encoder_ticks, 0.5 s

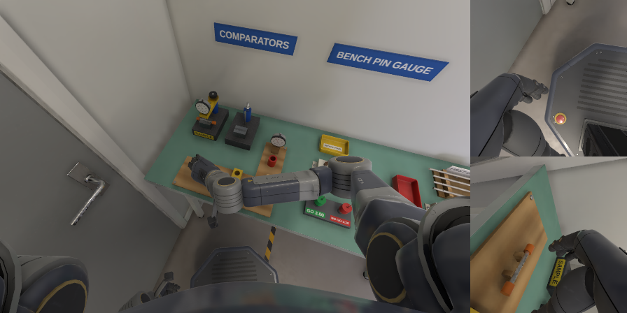R joints 19 47 -106 104 -5 -70 22, 416 56 918, 59 -26 -77, 39 92 -1, 96, tips 15 -11 123, 21 104 125, 4 105 125, -13 104 121, -27 102 103. L joints -6 -40 15 69 36 -34 9, 37 212 596, -38 -56 -74, -59 -47 66, 96, tips 15 12 123, 21 -106 124, 4 -106 125, -13 -107 122, -28 -104 102. Torso joints 666. Base. Head -4 58. Camera 100 -4 1513, 53 -4 -85, -7 -100 0
2261,2586,839,3227,1993,1256,2296,96,15,-11,123,21,104,125,4,105,125,-13,104,121,-27,102,103,1983,1597,2217,2832,2457,1666,2155,96,15,12,123,21,-106,124,4,-106,125,-13,-107,122,-28,-104,102,666,0,0,2048,2000,2708

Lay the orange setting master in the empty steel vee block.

2226,2549,826,3203,1941,1240,2330,96,15,-11,124,21,104,125,4,104,126,-13,105,121,-27,103,103,1983,1598,2217,2831,2457,1667,2155,96,15,12,123,21,-106,124,4,-106,125,-13,-107,122,-28,-104,102,666,0,0,2048,2000,2707
